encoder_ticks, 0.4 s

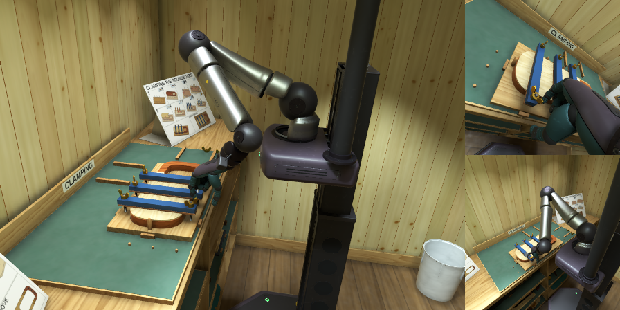R joints 4 68 66 139 -113 90 152, 304 186 106, 0 0 -100, 97 -25 0, 30, tips 15 16 124, 15 78 125, 7 43 74, -10 40 66, -21 40 59. Torso joints 832. Base. Camera 125 1067 647, 11 -91 -41, -99 -14 5
2093,2817,2797,3634,768,3070,3776,30,15,16,124,15,78,125,7,43,74,-10,40,66,-21,40,59,832,0,0,2048

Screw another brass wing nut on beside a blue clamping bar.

2059,2825,2803,3627,786,3086,3796,27,15,16,124,15,73,125,7,43,74,-10,40,66,-21,40,59,832,0,0,2048
